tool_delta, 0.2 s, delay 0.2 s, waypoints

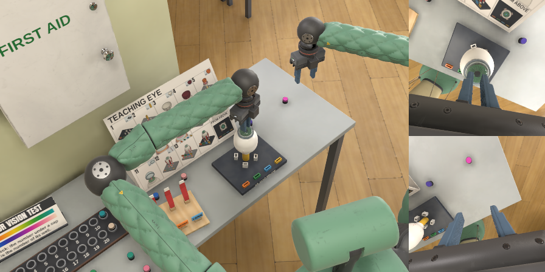R 268 1176 1186, 0 100 0, 93 0 38, 51. L 42 1206 997, 0 100 1, 62 -1 79, 14. Base. Camera 1418, -6 78 62, 100 8 0

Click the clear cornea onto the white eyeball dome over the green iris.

R501500501500499500500 L500500519501500500501 B500500500
